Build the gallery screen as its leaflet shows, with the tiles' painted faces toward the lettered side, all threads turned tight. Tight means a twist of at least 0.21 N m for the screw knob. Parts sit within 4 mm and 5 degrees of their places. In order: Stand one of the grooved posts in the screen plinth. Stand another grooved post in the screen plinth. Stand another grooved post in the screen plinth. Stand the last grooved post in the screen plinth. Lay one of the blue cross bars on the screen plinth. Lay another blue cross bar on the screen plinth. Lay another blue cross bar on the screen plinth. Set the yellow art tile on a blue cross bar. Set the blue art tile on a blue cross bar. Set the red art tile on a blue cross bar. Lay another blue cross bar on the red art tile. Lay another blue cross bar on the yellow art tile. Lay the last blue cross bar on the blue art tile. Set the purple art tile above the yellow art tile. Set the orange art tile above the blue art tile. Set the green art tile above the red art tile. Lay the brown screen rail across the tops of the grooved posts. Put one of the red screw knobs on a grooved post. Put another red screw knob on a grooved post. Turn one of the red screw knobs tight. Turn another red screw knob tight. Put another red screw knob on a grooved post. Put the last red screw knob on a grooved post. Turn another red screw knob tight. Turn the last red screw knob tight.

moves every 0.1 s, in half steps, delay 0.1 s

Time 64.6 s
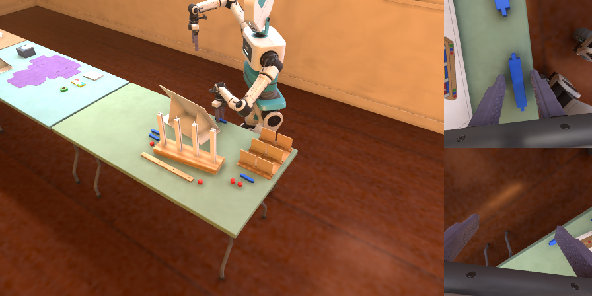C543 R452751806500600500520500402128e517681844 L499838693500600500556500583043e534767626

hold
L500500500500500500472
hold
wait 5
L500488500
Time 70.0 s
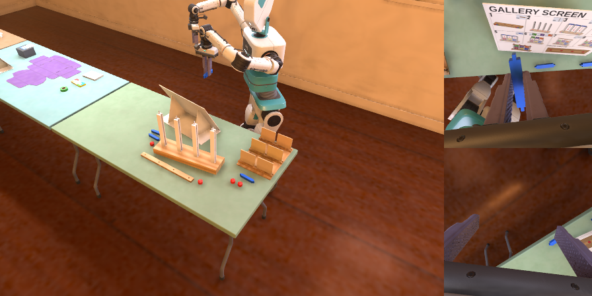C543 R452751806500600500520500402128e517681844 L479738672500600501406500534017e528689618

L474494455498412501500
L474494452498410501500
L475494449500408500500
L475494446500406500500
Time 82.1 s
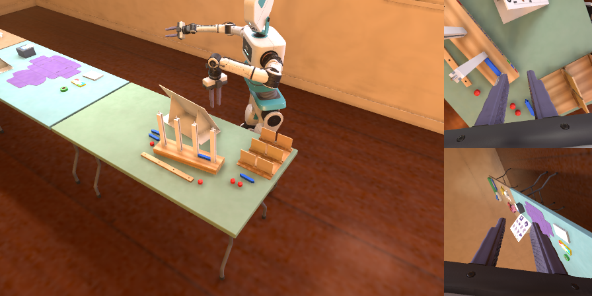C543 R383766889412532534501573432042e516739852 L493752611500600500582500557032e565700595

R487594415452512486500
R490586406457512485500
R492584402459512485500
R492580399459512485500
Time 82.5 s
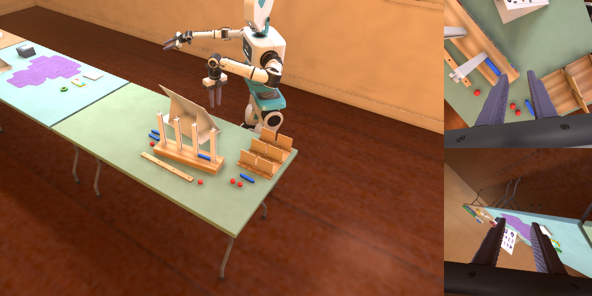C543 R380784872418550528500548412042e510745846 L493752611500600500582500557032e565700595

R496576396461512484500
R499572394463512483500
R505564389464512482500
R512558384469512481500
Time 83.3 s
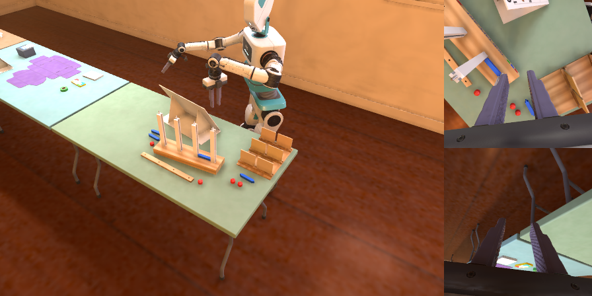C543 R383815820441581506486497401042e497757824 L493752611500600500582500557032e565700595

R531536383478512477500e477506452
R539528382484512475500
R547524381485510473500
R551520383485512473500
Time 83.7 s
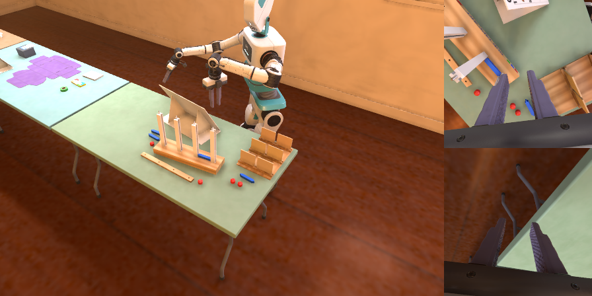C543 R391822793457590498474485404042e492759813 L493751611500600500582500557032e565700595

R555518385490512473500
R557514388493512473500
R565508393497514472500
R574502398501514472500
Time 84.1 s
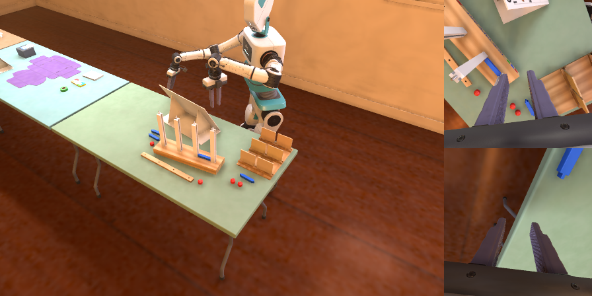C543 R402825771474596494464484408042e489760803 L493752611500600500582500557032e565700595

R576496404504514472500
R574494411505514474500e488488444
R559496432505510479500e489486458 Le501494502
R540496456502506486500
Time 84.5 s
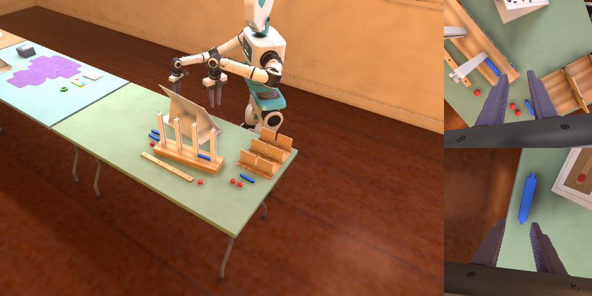C543 R418825749494600499452496413042e487759789 L493752611500600500582500557032e565700595

R521498477500504493500
hold
hold
R498516501
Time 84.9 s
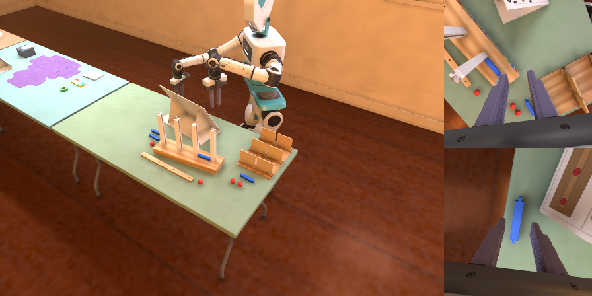C543 R424825743500600500448500414042e486758785 L493752611500600500582500557032e565699595

R500534503
R501548502500502500500
R501554502
R500546500500500500500
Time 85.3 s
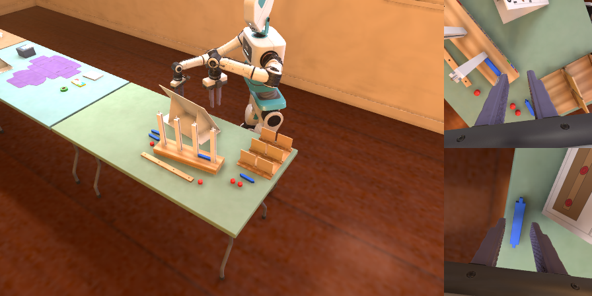C543 R424831744500600500448500415042e487760784 L493752611500600500582500557032e565699595

R498532501
R498514501
R500504500
hold
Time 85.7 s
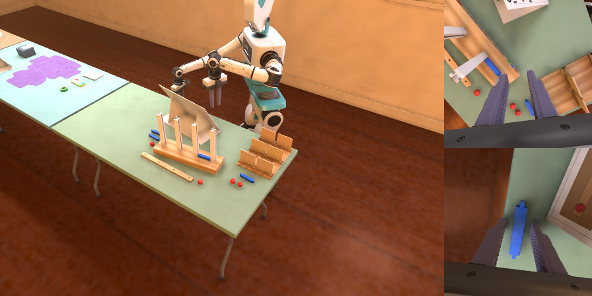C543 R424838744500600500448500415042e488761781 L493752611500600500582500557032e565699595

R500500500
R500500500500500500460
R500500500500500500460
R500500500500500500460
hold
R500500500500500500477
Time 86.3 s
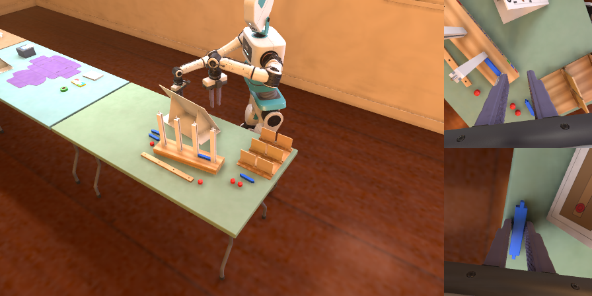C543 R424838744500600500448500415017e488761781 L493752611500600500582500557032e565699595

hold
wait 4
R500490500
R500478500
R500460500
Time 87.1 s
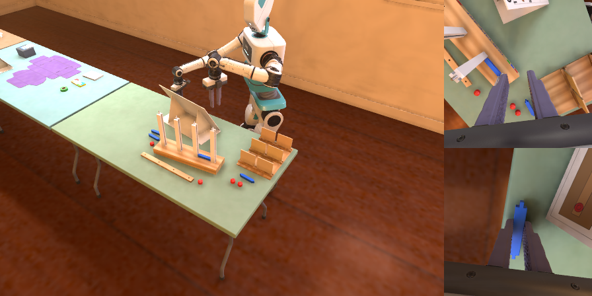C543 R424837744500600500448500415017e488761782 L493752611500600500582500557032e565699595

R500440500
R500420500
R500408500
R500402500
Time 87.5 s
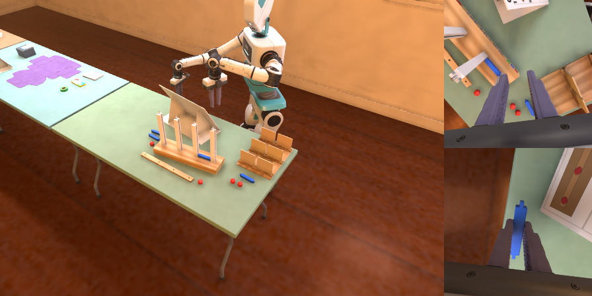C543 R424822744500600500448499415017e487759785 L493752611500600500582500557032e565699595

R500400500e480462510
R502400499
R501402502
R500402500
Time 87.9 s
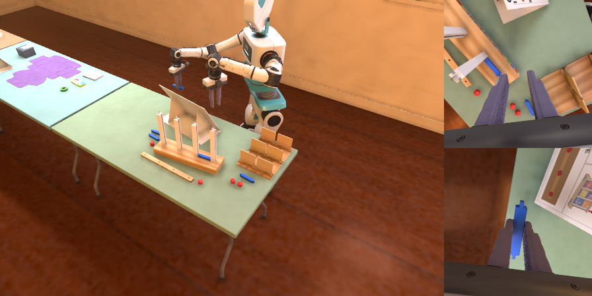C543 R424797744500600500448500415017e482750787 L493752611500600500582500557032e565699595

R500400500e479444498
R500400500e478430507
R500402500e479420513
R500412500e486426511
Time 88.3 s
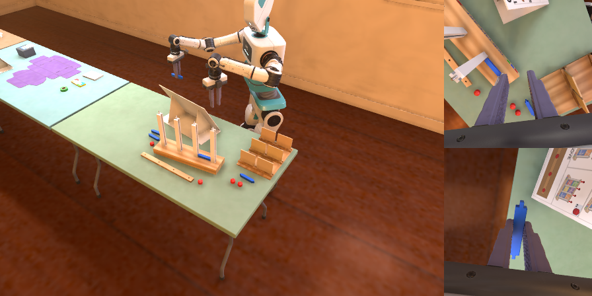C543 R424775744500600500448500415017e477735789 L493751611500600500582500557032e565699595

R500424500e489434506
R500446500e494452502
R500466500e497470500
R500486500e498484501
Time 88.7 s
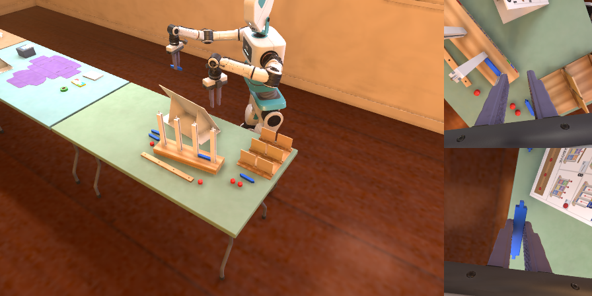C543 R424763744500600500448500415017e476724789 L493751611500600500582500557032e565699595

L500500500
hold
R500500500
B499500501
B498500506
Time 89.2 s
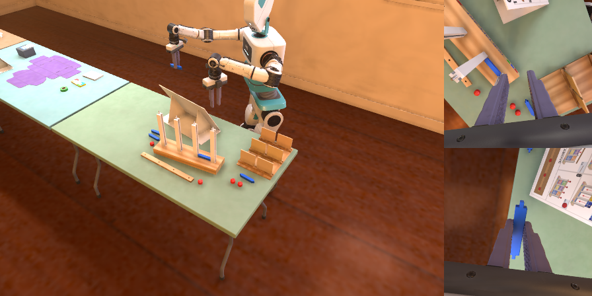C543 R424762744500600500448500415017e476723790 L493751611500600500582500557032e565699595

B497500514
B494500525
R500500497 L502500499 B491500536
L503500498 B489499545
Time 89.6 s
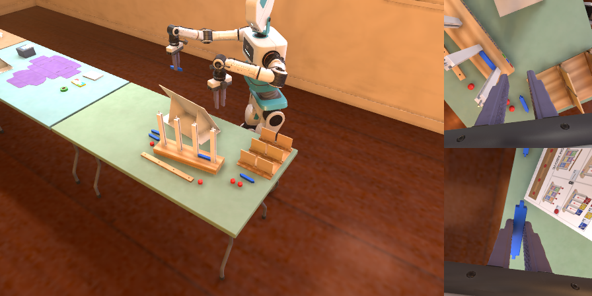C543 R425762733500600500454500411017e474724782 L504752605500600500578500563032e577699595

L503500498 B487499553
R499500498 B486499560
B484499566
R501498497 L502500499 B483499572
